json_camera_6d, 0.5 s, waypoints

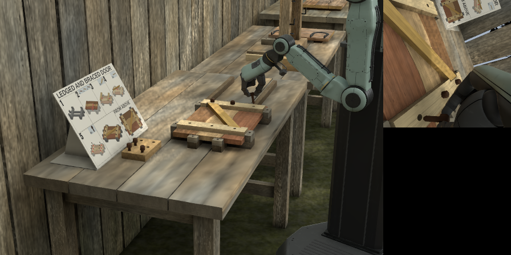R 253 -143 2453, 8 69 72, -100 5 6, 1, tips 19 43 148, 21 73 150, 8 54 76, -13 51 68. Base. Camera 870, -1 -93 -36
{"arm": {"position": [0.253, -0.143, 2.453], "rotation": [-0.007, 0.725, -0.689, -0.997, 0.048, 0.061], "gripper": 0.001, "thumb": [0.019, 0.043, 0.148], "index": [0.021, 0.073, 0.150], "middle": [0.008, 0.054, 0.076], "ring": [-0.013, 0.051, 0.068]}, "base": [0.000, 0.000, 0.000]}

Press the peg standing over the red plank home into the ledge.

{"arm": {"position": [0.256, -0.140, 2.442], "rotation": [-0.243, 0.849, -0.470, -0.946, -0.100, 0.308], "gripper": 0.000, "thumb": [0.023, 0.066, 0.140], "index": [0.025, 0.051, 0.142], "middle": [0.008, 0.054, 0.076], "ring": [-0.013, 0.051, 0.068]}, "base": [0.000, 0.000, 0.000]}
